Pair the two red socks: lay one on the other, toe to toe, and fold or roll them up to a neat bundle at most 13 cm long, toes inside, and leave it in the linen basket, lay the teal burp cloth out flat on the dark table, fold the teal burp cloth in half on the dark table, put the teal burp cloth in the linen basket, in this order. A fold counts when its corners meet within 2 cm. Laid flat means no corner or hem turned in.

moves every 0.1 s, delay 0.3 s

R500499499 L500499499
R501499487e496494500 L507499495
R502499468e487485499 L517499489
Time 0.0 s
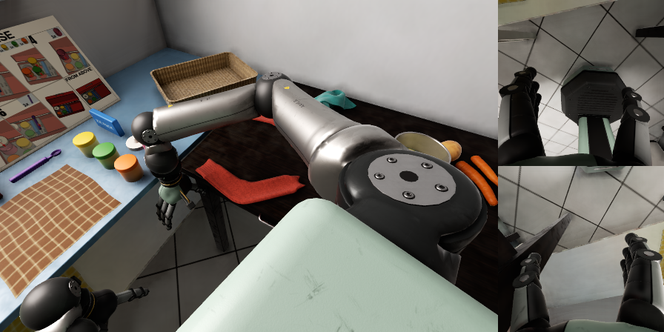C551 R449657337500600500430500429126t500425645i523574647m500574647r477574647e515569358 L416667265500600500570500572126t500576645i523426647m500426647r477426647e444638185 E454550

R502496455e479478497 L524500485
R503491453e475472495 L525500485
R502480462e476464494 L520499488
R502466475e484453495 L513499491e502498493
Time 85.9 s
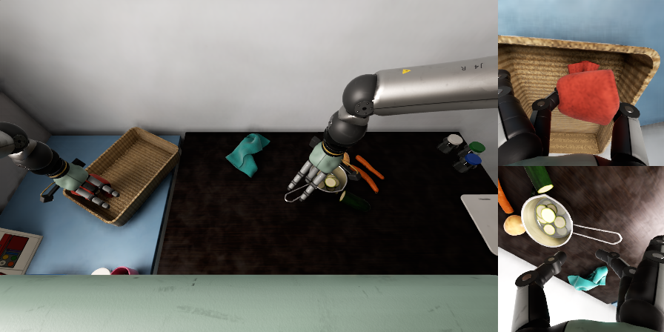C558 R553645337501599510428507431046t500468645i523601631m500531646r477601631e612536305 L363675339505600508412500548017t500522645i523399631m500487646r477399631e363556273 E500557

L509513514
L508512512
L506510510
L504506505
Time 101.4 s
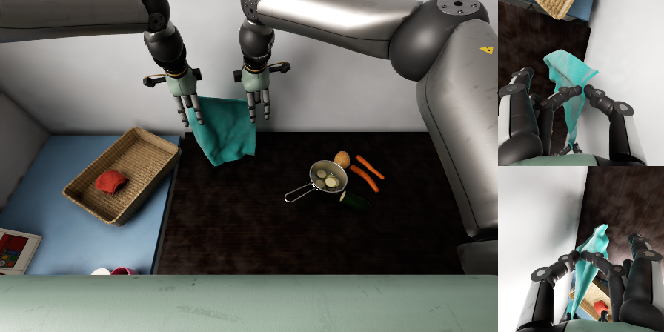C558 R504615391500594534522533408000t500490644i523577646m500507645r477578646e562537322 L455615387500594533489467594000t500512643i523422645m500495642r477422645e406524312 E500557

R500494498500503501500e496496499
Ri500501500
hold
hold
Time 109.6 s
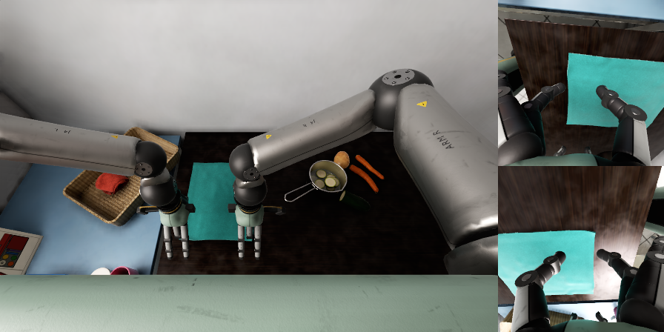C558 R501668308500600500500500400049t500466645i523602629m500533646r477602630e564563323 L450667309500600500500500600049t500534645i523397629m500467646r477397629e387559304 E500557

R497505550 L500505552
R496505551 L499506551
R496507551 L499507551
R496509552 L499508553e529506516
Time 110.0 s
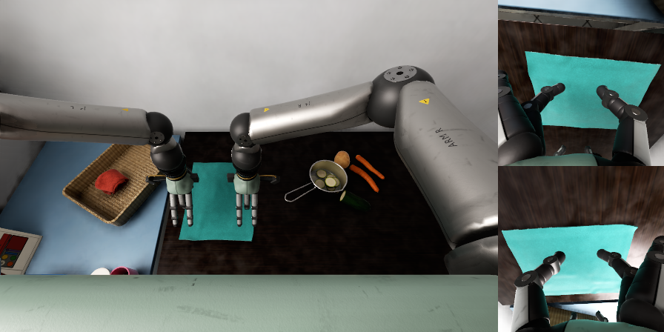C558 R499669332500600499500499400050t500466645i523602629m500533646r477602630e563562323 L450668332500600500500500600049t500534645i523397629m500467646r477397629e392556308 E500557

R497509550 L500509551e533506516
R498508543 L500507544
R499507537 L500506537
R498506532 L499505531
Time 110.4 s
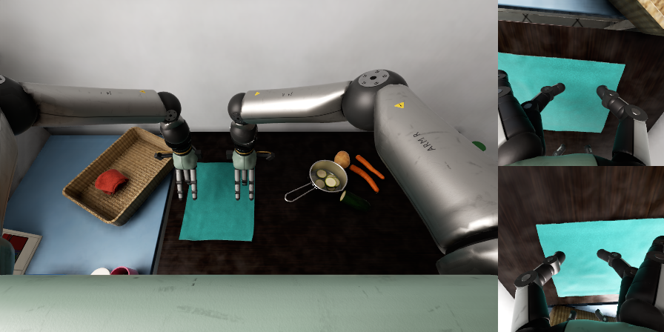C558 R497673355500600499500499400050t500466645i523602629m500533646r477602630e554563322 L449672355500600500500500600049t500534645i523397629m500467646r477397629e402558314 E500557

R499502518 L500502517
R500499505
hold
L501498499
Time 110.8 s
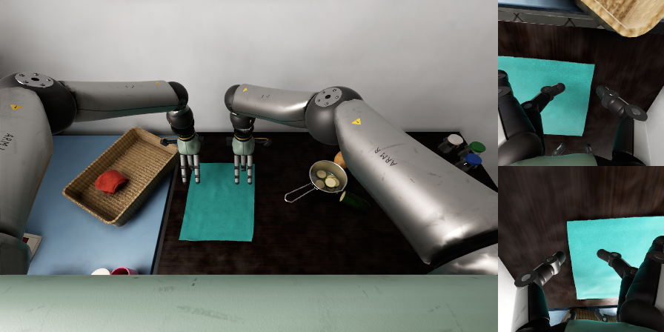C558 R496676370500600499500499400050t500466645i523602629m500533646r477602630e538568318 L449676371500600500500500600049t500534645i523397629m500467646r477397629e414562318 E500557

hold
hold
hold
hold
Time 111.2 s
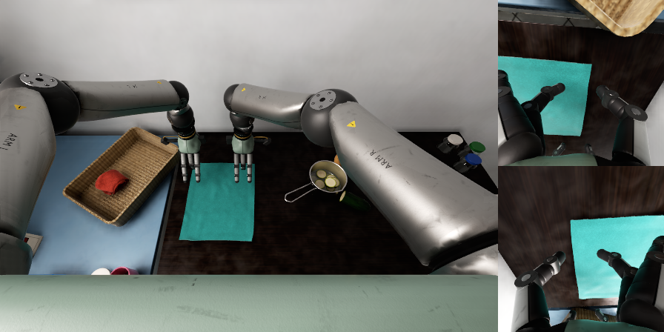C558 R496676371500600500500500400050t500466645i523602629m500533646r477602630e536569318 L449676371500600500500500600049t500534645i523397629m500467646r477397629e415562319 E500557

R502498497
hold
hold
hold
R508510496499501500500 L500511498499501500500
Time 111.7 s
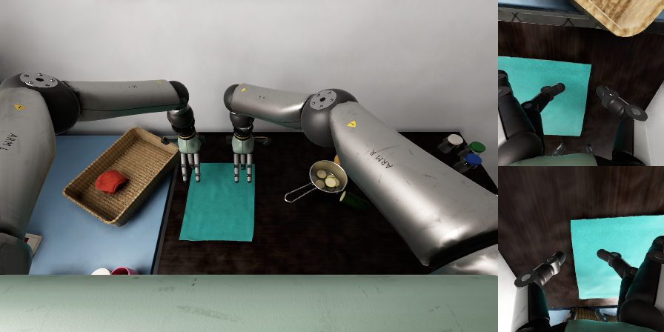C558 R496676371500600500500500400050t500466645i523602629m500533646r477602630e537569318 L449676371500600501500499600049t500534645i523397629m500467646r477397629e415562318 E500557

R515522496499502500500 L499523498498502500500
R515525497499502500500 L500525497498502501500
R510520498 L500520499499502501500
R505517497 L500517498
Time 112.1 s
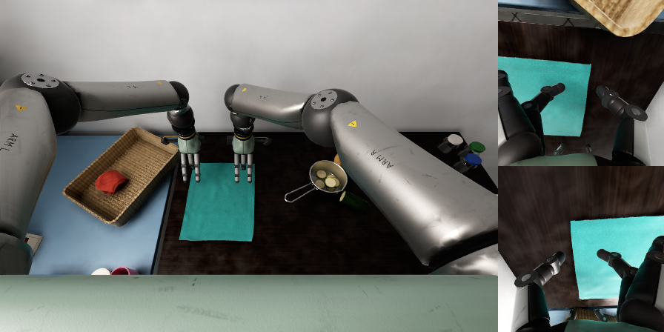C558 R497678371500600499499499400050t500466645i523602629m500533646r477602630e537570318 L449677372500600500501500600049t500534645i523397629m500467646r477397629e416563319 E500557

R503512497 L500513498
R501505497 L501506498
R502504497m500500501
hold
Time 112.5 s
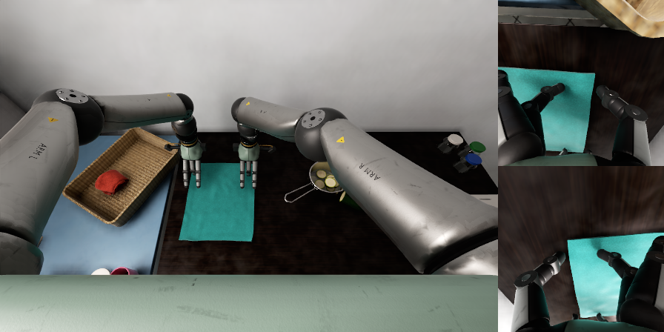C558 R501688370500600498497498400050t500466645i523602629m500533646r477602630e534578314 L448688371499600497504503600049t500534645i523397629m500467646r477397629e422570318 E500557

hold
R501502498t500503500m500498501 L500503498t500498500m500502501
R501501497t500504499m500495500 L500502498t500496499i500501501m500505500
Rt500512497i500497502m500484497r500497502 Lt500489498i500505504m500516497r500503502
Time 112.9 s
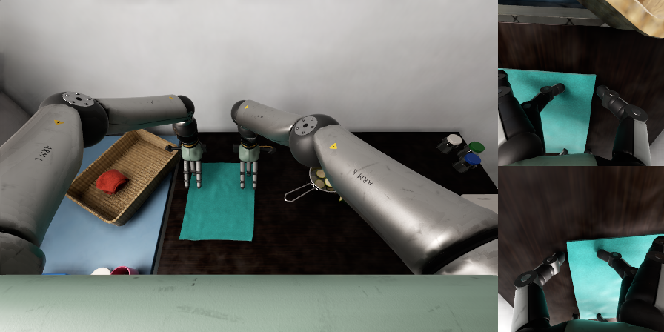C558 R501689371500600498497498400050t500465645i523602629m500533646r477602630e532579314 L448688372500600498504502600049t500534645i523397629m500467646r477397629e423571320 E500557

Rt500520495i500494505m500472492r500494505 Lt500480495i500506505m500528492r500506505
Rt500520494i500492506m500471490r500494505 Lt500478493i500506505m500531489r500506505
Rt500513497i500494505m500484496r500494505 Lt500483496i500506505m500519494r500506505
Rt500506500i500496503m500498502r500494505 Lt500492499i500506505m500504501r500506505
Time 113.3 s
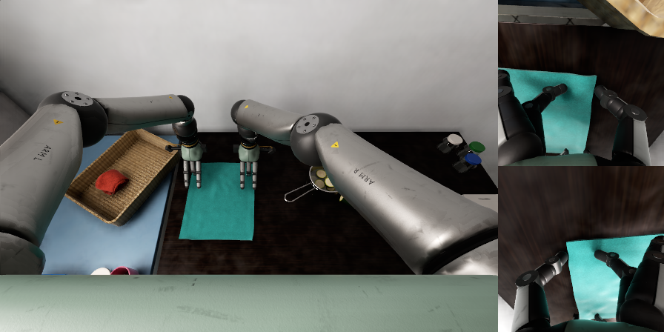C558 R501689370500600498497498400034t500472644i523600632m500524644r477600631e532579314 L448688372500600498504502600035t500529644i523400631m500475644r477400631e422571319 E500557

Rt500501502i500498501m500504504r500493505 Lt500497501i500507505m500498504r500507505
Rt500500502m500505504r500493504 Lt500499501i500507504m500496504r500506504
Rm500505504r500497502 Lt500500501i500505503m500496503r500503502
Rt500497502i500504497m500506503r500503498 L501499499t500503502i500498499m500494503r500497498
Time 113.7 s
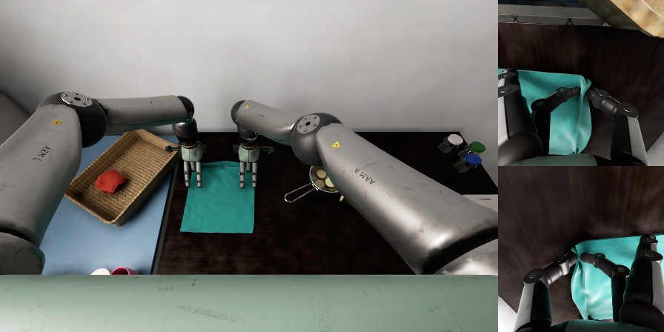C558 R501689370500600498497498400004t500485641i523591639m500506640r477593637e533579314 L448689371500600498504502600004t500515641i523407637m500493640r477407637e422571319 E500557

Rt500492502i500510493m500511503r500510493 Lt500508502i500490493m500489503r500491493
Rt500489502i500511492m500514503r500512490 Lt500511502i500488491m500486503r500488490
Rt500490501i500509493m500514503r500509493 Lt500511502m500486503r500492493
Rt500491501i500505495m500513503r500506495 Lt500509502i500493494m500488503r500494495
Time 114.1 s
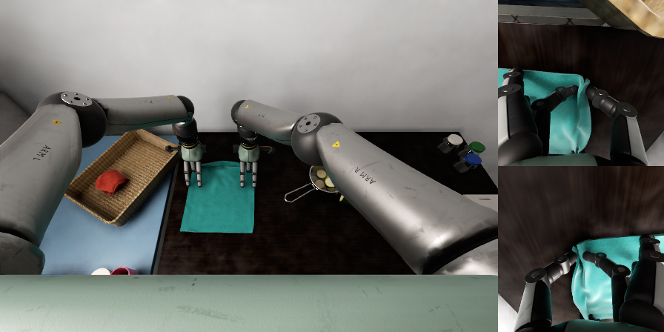C558 R501689370500600499497499400009t500484643i523591638m500510643r477591639e533579314 L448689371500600498504502600009t500516643i523410639m500489643r477409638e422571319 E500557

Rm500512503 Lt500507502m500490503
Rt500495501m500511503 Lt500506502m500491503
R502501497t500500501m500504502 Lt500501501m500496502
Rt500502500m500499501 Lt500498499m500502500
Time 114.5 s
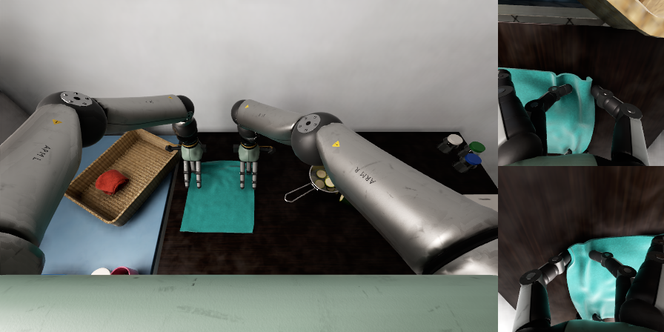C558 R501689371500600499497499400029t500474645i523601630m500521645r477602630e533579314 L448688371500600498504502600029t500525644i523399630m500478645r477398630e422571319 E500557

Rt500510497i500498502m500489497r500499501 Lt500492498i500504504m500510498r500504504
Rt500517495i500496504m500479493r500495504 Lt500488496i500506505m500516495r500506505
Rt500517495i500494505m500478492r500492506 Lt500489497i500506505m500515495r500506505
Rt500516495i500494505m500480492r500493505 Lt500486496i500506505m500517494r500506505
Rt500510497i500494505m500489496r500493505 Lt500491498i500506505m500509497r500506505
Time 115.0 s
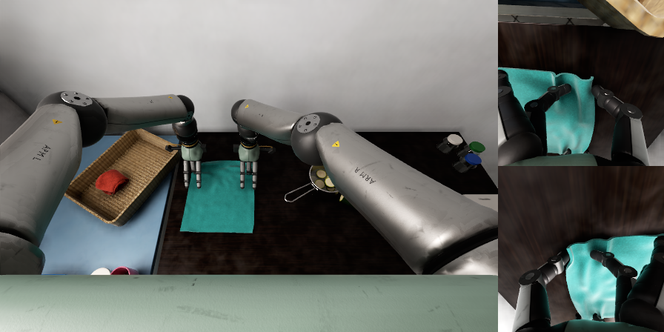C558 R501689370500600498497498400028t500474645i523602629m500520645r477602630e533579314 L448688371500600498504502600028t500525645i523398630m500479645r477398630e422571319 E500557

Rt500505499i500493505m500494499r500493504 Lt500495499i500507505m500503500r500507505
Rt500502500i500493505m500498500r500493504 Lt500498500m500500501
Rt500502500i500493504m500498501r500493504 Lt500498501m500500502
Ri500493504r500493504 Li500504502m500500501r500504502
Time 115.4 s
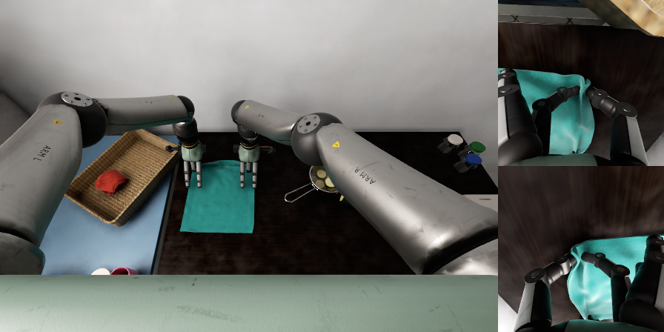C558 R501689370500600498497498400004t500485642i523596635m500507642r477593637e533579314 L449689371500600498504502600003t500514642i523405636m500493641r477405636e422571319 E500557

Rt500505499i500494504m500496499r500494503 Lt500497500m500503500
Rt500511496i500495503m500488495 Lt500491497i500503502m500511496r500503502
Rt500516494m500482491r500498501 Lt500488495i500504502m500515493r500504502
Rt500519491i500499500m500477487r500498501 L500501498t500483492m500522489
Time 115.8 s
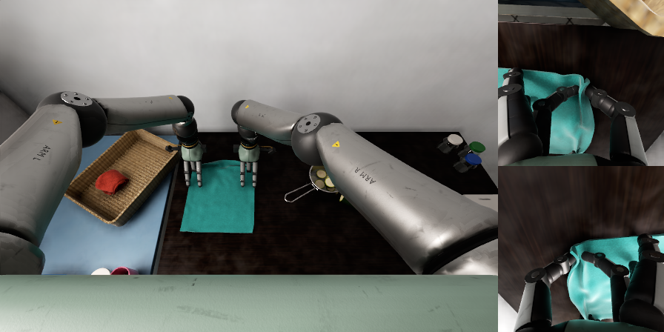C558 R501689370500600499497499400006t500484643i523587641m500508643r477584642e533579314 L449689371500600498504502600005t500514643i523412640m500492643r477412640e422571319 E500557

Rt500519491i500498501m500476486r500498501 Lt500482491m500523487
Ri500497501m500475486r500498501 L500501498500500500500t500481491i500503502m500524487r500503501
Rr500498501 Li500504502m500524486r500504502
Ri500497501 Li500503501r500504502
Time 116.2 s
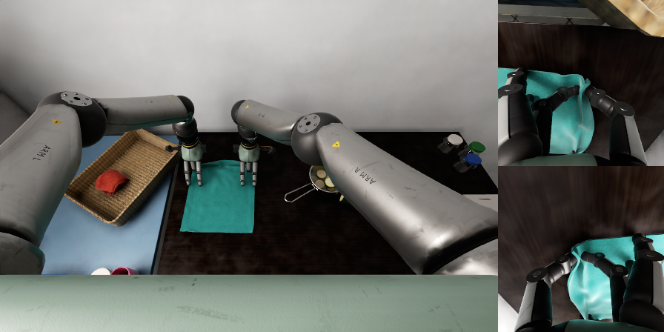C558 R501689370500600498497498400003t500487643i523582643m500507643r477580644e533579314 L448689371500600498504502600002t500513643i523417643m500493643r477417643e422571319 E500557

Ri500498501 Li500501500m500525486
Li500502501
L500500497
R502496492 L500495493
R501490487 L500489488
R501485484t500519491 L501485486t500481490
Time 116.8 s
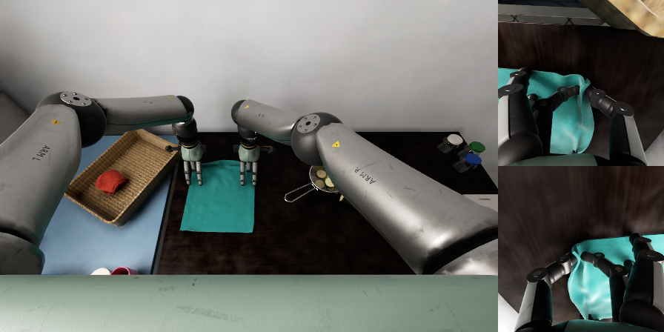C558 R501689370500600498497498400002t500487643i523579645m500507643r477578645e533579314 L448689371500600498504502600002t500513643i523420644m500493643r477421645e422571319 E500557

R501482483 L501483485
R501479481 L500481481501500500500
R500479479501501500500 L500479479
R500479478 L500478478
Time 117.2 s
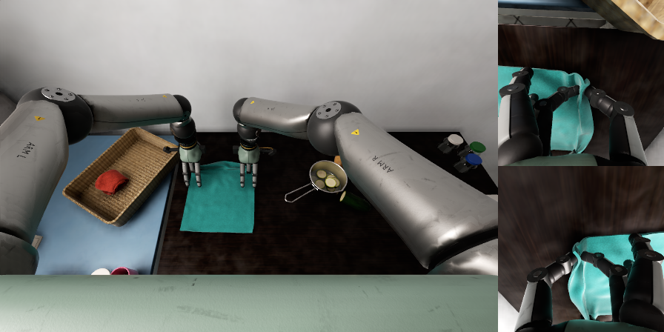C558 R501686366500600499497499400002t500487643i523578645m500506643r477578645e542574318 L448685367500600498504502600002t500513643i523422645m500493643r477422645e416568318 E500557

R500480479m500475486 L500480480500500500500
R501487486 L500487487
R501495495
R501499499500500500500m500475485 L501499499500500500500
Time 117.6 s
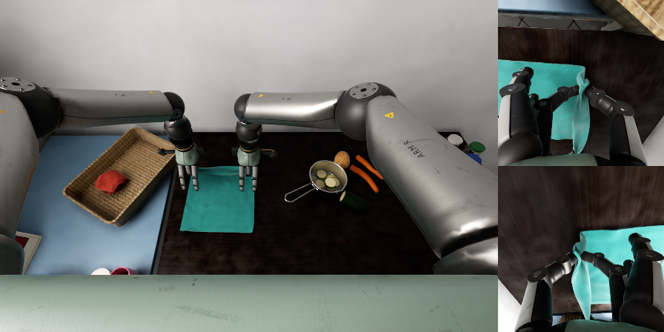C558 R501677358500600500496500400002t500487643i523578645m500506643r477578645e553568321 L448677359500600499504501600002t500513643i523422645m500493643r477422645e406561315 E500557

hold
hold
hold
hold
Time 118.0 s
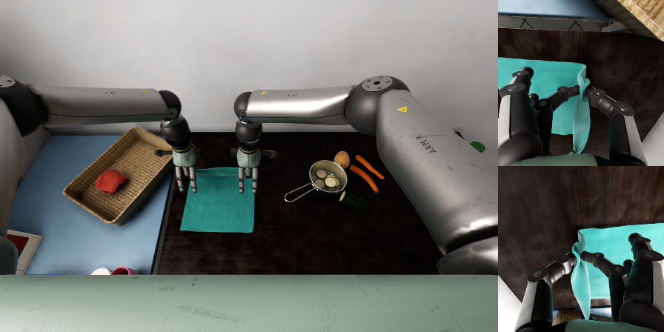C558 R501674355500600500496500400002t500487643i523578645m500506643r477578645e556566322 L448673356500600499504501600002t500513643i523422645m500493643r477422645e403559314 E500557

R500487486 L500487486e492491497
R499477472e515486503 L500476472e483483491
R500478463 L499477463e480486490
R500489460500499500500 L499489461500499500500
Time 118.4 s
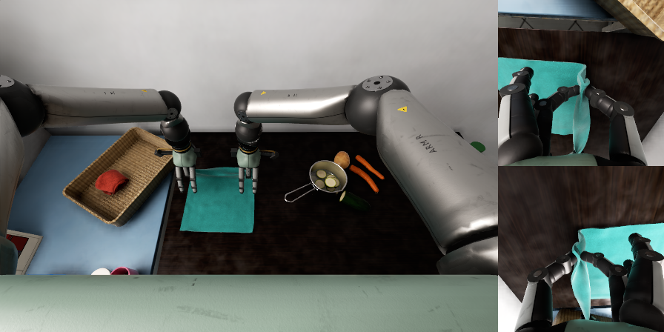C558 R501674355500600500496500400002t500487643i523578645m500506643r477578645e556566322 L448673356500600500504500600002t500513643i523422645m500493643r477422645e403559314 E500557

R499504462 L499504462
R499516467 L499515467500499500500
R499521471500500501500 L499521471
R499522474 L499522474
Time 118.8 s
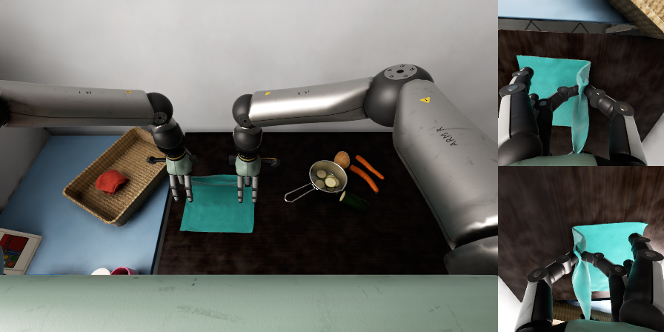C558 R500666341500600500497500400002t500487643i523578645m500506643r477578645e563561323 L447666342500600500503500600002t500513643i523422645m500493643r477422645e394554310 E500557

R500522478 L500522478
R500521482 L500521482
R501521484 L500521484
R500520487 L500519486
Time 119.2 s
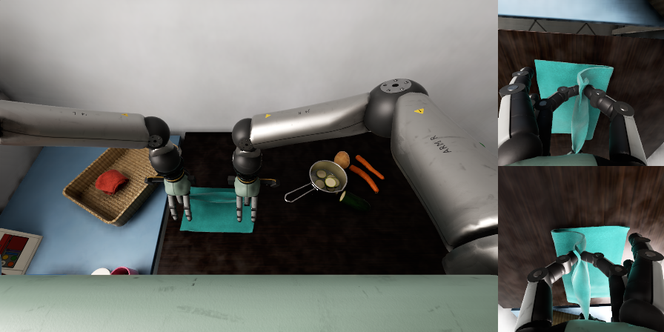C558 R499675328500600500497500400002t500487643i523578645m500506643r477578645e564568321 L447674329500600500502500600002t500513643i523422645m500493643r477422645e391559307 E500557

R500512491 L500512492
R501504496 L501503497
hold
hold
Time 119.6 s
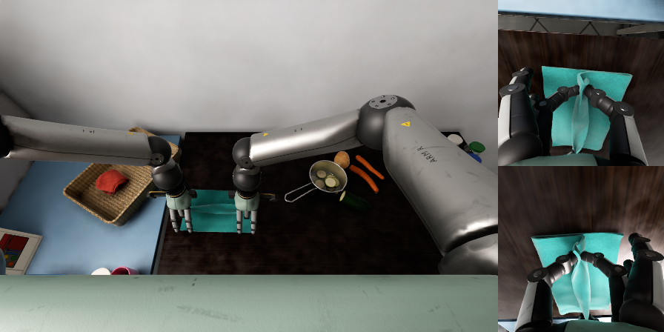C558 R499684321500600500497500400002t500487643i523578645m500506643r477578645e563575320 L446684322500600500502500600002t500513643i523422645m500493643r477422645e391566306 E500557

hold
hold
R500499500
R500499501
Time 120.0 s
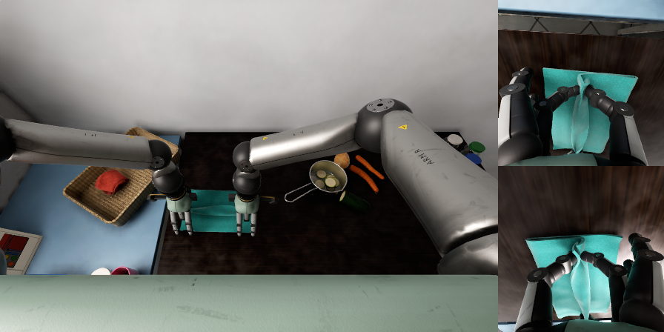C558 R499685320500600500497500400002t500487643i523578645m500506643r477578645e563576320 L446685322500600500502500600002t500513643i523422645m500493643r477422645e391566305 E500557

hold
hold
R501500499
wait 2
R501500496 L501500494e501500501
R501501493m500475486 L501501490m500524486
R501501494t500511495i500506497m500485492r500506497 L501501492t500489495i500494497m500514493r500494497
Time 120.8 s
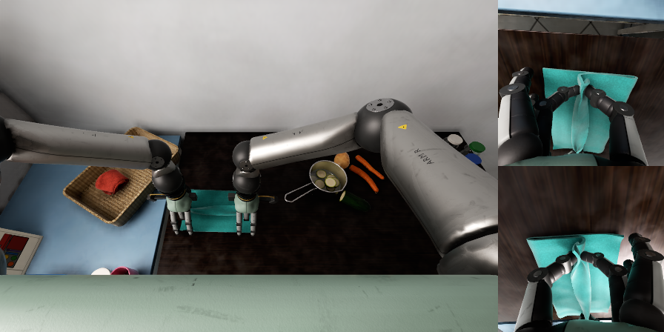C558 R499685321500600500497500400002t500487643i523578645m500506643r477578645e563576320 L446685322500600500502500600002t500513643i523422645m500493643r477422645e391566305 E500557

Rt500495500i500514492m500506501r500517491 Lt500505500i500483490m500494501r500486492
R501500498t500484501i500518489m500521503r500518489 Lt500516501i500483490m500480503r500483490
Rt500482502i500516489m500523503r500514490 Lt500518501i500487491m500477503r500482487
Rt500485501i500512491m500518502r500506495 Lt500515501i500490492
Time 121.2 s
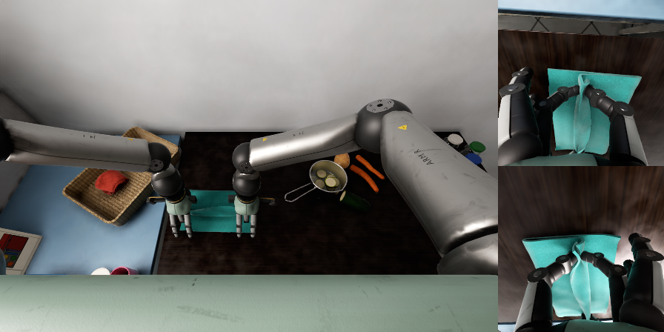C558 R499685319500600500497500400002t500487643i523579645m500506643r477579644e563576320 L446685319500600500502500600002t500513643i523421645m500493643r477421645e390566305 E500557

Rt500493501m500508501 Lt500507501i500492493m500492501r500493494
Rt500498500m500502500r500505496 Lm500498500
Rr500505496
Ri500501499 L501499498
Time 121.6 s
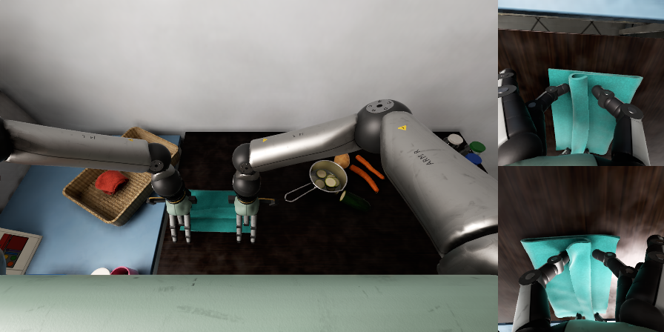C558 R499685319500600500497500400038t500471645i523599632m500527647r477595636e563576319 L446685319500600500502500600038t500528645i523403634m500473646r477401632e390566305 E500557

R501500499r500504496
L500500498
R501500498r500503497
hold
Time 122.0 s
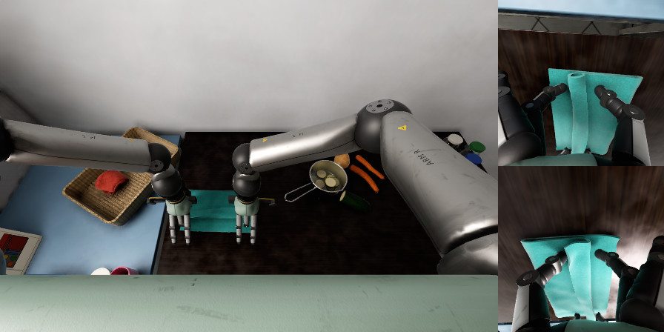C558 R499685319500600500497500400042t500469645i523602630m500529647r477600632e563576319 L446685319500600500502500600042t500531645i523397629m500471646r477397629e390566305 E500557

L501499498
R501499498
Rr500504496 L501500498
R501500498
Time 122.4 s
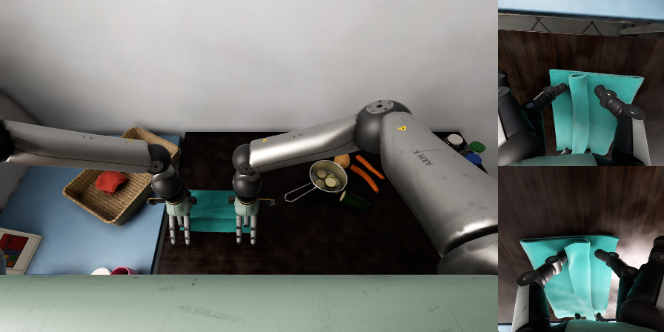C558 R499686319500600500497500400042t500469645i523603629m500529647r477600632e563576319 L446685319500600500502500600042t500531645i523397629m500471646r477397629e390566305 E500557

hold
R501500498 L501499499
R500500497 L501499497
R500499489 L501499490
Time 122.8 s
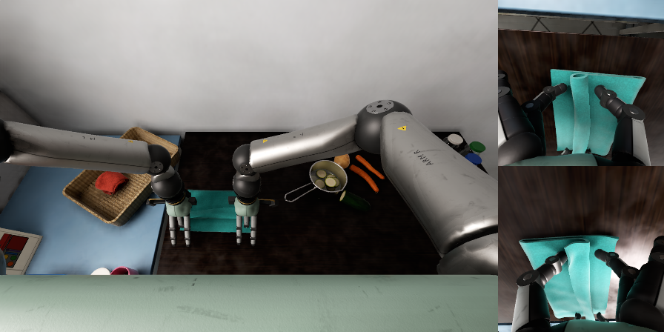C558 R499686318500600500497500400042t500469645i523603629m500529647r477600631e563576319 L446685318500600500502500600042t500531645i523397629m500471646r477397629e390567305 E500557

R500499481 L500499482
R501499477e499500500 L500499478
R501500478e498501500 L500499479
R500500478 L500500479
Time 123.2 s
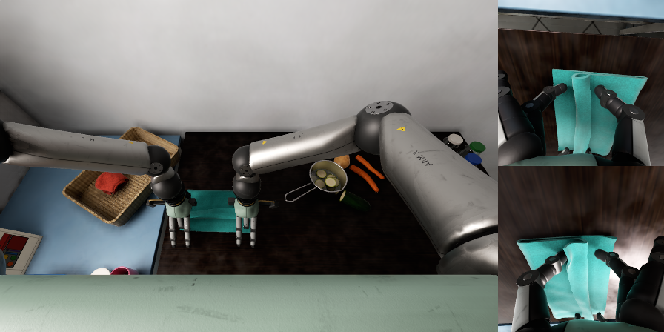C558 R499686316500600500497500400042t500469645i523603629m500529647r477600631e563577319 L446685317500600500502500600042t500531645i523397629m500471646r477397629e390567304 E500557

R500500478 L501500479e497502497
R501499478 L501500479e497502497
R501498480 L501498480e493506493
R500490485 L501489486e490504491
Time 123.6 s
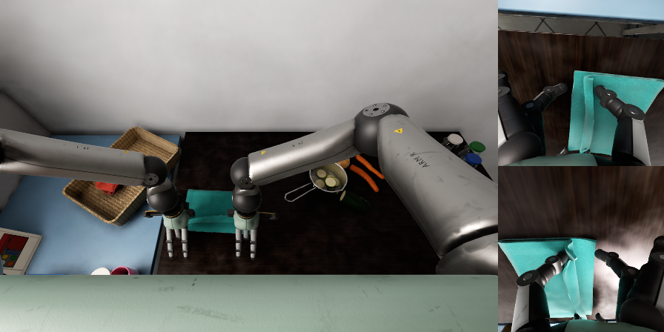C558 R499686307499600501497501400042t500469645i523603629m500529647r477600631e562578319 L446685308500600500502500600042t500531645i523397629m500471646r477397629e387568302 E500557

R500480492 L500479493
R501472499 L500473500
R502470504 L501471504500500500500
R501481503 L502480503
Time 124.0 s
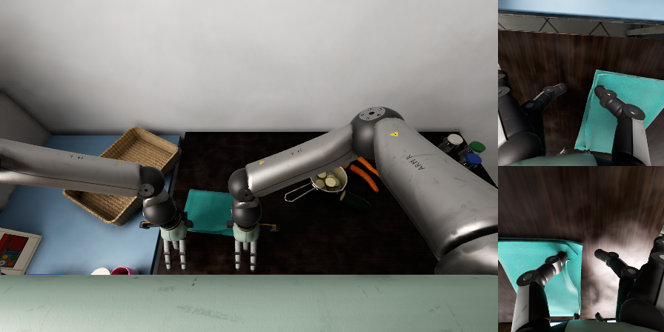C558 R499684299499600501497501400042t500469645i523603629m500529647r477600631e561579319 L446684300500600500502500600042t500531645i523397629m500471646r477397629e384570299 E500557

hold
hold
hold
R510480495500499500500e504475506 L501493499
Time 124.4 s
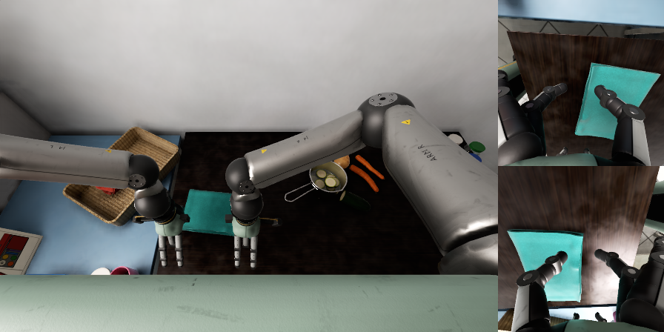C558 R499674300499600501497501400042t500469645i523603629m500529647r477600631e562573321 L446673301500600500502500600042t500531645i523397629m500471646r477397629e382564299 E500557

R519460491e512457509 L501486500
R526454491e516447507 L504484500
R530459493499501500500e523457501 L506487500500499500500t500502500m500498501
R537465499500505500500e538468497 L510490503500497500500t500504500m500496501
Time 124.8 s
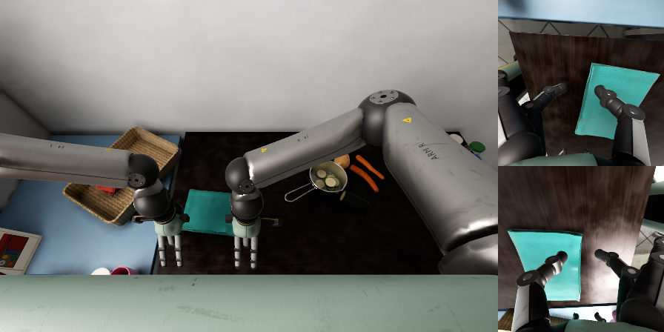C558 R500671299500600500498500400042t500469645i523603629m500529647r477600631e563569321 L446672301500600500503500600042t500531645i523397629m500471646r477397629e382564299 E500557

R543474504501510500500 L513494505500494500500m500497500
R547482509502512500500 L515497505500493500500
R548486512502512500500 L516499505500492500500
R549489513502512500500e557487476 L516500505500492500500
